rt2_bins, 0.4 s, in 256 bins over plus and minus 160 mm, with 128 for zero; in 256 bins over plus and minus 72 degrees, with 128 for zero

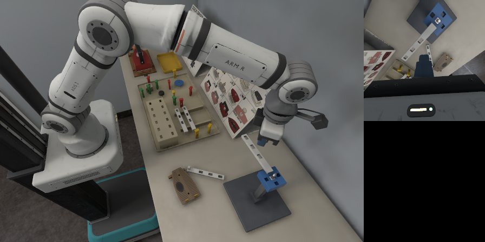R 606 -293 318, 0 0 -100, -67 -74 0, 0. Base. Camera 305 -519 811, 16 60 -78, 95 -31 -4

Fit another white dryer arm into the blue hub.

0 106 141 89 129 127 132 181 128 128 128
